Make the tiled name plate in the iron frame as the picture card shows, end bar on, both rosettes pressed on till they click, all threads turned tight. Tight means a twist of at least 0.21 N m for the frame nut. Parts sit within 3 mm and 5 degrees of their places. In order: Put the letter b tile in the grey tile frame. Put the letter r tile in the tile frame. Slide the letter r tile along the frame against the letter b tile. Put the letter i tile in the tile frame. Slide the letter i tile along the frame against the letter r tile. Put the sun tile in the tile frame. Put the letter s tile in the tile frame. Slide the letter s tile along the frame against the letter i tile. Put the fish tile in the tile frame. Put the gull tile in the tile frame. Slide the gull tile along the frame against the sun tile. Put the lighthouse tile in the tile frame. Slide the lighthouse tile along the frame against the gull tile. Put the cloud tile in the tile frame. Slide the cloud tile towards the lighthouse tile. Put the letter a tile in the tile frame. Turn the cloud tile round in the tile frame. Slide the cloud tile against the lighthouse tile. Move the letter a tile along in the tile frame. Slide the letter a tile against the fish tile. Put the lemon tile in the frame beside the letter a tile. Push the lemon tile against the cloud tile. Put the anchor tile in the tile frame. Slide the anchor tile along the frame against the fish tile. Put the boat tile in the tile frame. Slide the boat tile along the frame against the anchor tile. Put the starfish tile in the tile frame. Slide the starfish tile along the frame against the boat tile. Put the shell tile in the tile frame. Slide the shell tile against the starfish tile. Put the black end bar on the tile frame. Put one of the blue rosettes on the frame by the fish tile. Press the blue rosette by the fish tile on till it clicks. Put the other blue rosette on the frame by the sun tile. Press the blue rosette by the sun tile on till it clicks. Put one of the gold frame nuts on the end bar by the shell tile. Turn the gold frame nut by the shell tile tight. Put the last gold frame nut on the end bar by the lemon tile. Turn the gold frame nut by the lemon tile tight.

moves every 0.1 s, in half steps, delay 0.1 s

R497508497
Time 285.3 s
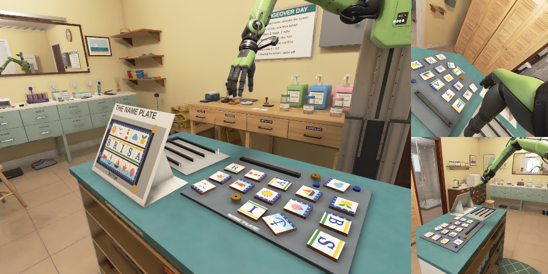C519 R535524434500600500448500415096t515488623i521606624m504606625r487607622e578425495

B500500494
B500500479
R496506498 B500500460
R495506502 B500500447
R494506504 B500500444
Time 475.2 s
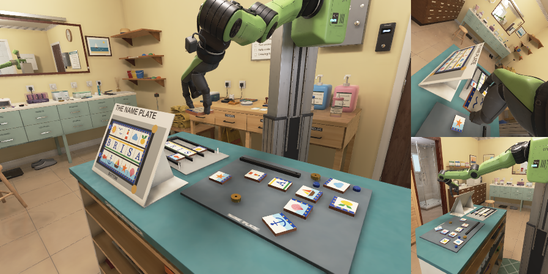C519 R496528389512599511437499577033t515515624i515580625m507545563r490543555e543474428

R487520481493482506500
R478538466489466511500
R471552454485450514500
R469560448486440516500
R470562450488436518500
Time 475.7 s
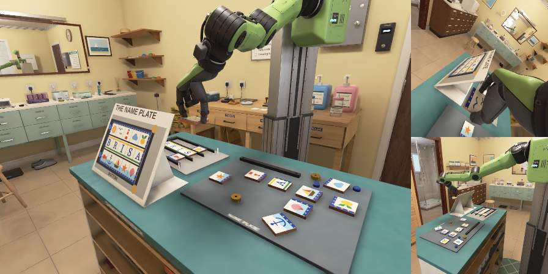C519 R491535383503600506421499561033t514515624i515580625m507545563r490543555e544479431

R472562458490436517500
R474564466495434518500
R481564474496434518500
R485566483501434518500
R492566494503434518500
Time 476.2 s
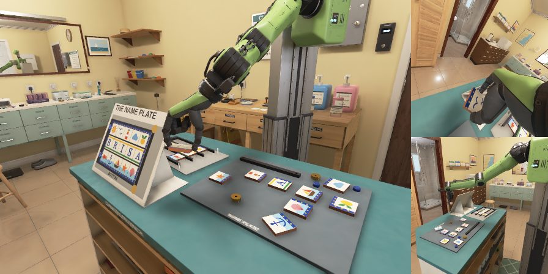C519 R484551373488599497401488509033t514515624i515580625m507545563r490543555e541491441

R496566501505434517500
R503564510506434515500
R507560517506434515500
R511556524508434514500
R511550532508434514500
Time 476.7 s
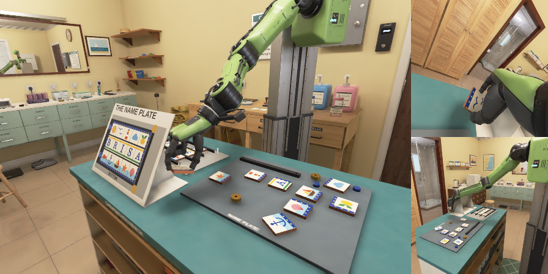C519 R483564374478597492412477458033t514515624i515580625m507545563r490543555e535498457

R511542541510434514500
R511536549510434514500
R513528555512436513500
R514522560513436511500
R520514565513434511500
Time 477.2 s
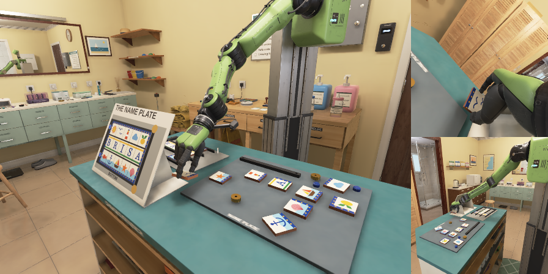C519 R485574385472595486459475412033t514515624i515580625m507545563r490543555e527496473

R523512570515434508500
R529512575516434506500t502509499
R535512582517434502500
R540512593518436497500
R543512604519436495500
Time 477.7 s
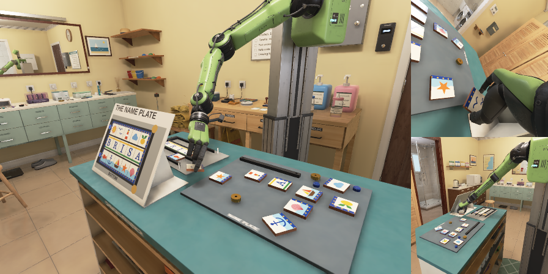C519 R491577402473595482512485402033t515515624i515580625m507545563r490543555e518485484

R544510617520438490500
R543508621520442488500
R531504591514460490500
R518504553509478494500
R510502528507488494500t499509499
